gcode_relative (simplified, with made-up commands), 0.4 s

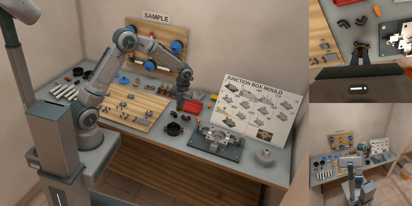R 427 -373 996, -1 0 -100, -20 -98 0, 11. Base. Camera -752 -588 1868, 78 24 -58, 32 -95 4

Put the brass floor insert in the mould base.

G91 G1 X-19.2 Y-106.7 Z4.8 A0.0 B-0.2 C-11.8 S0.0
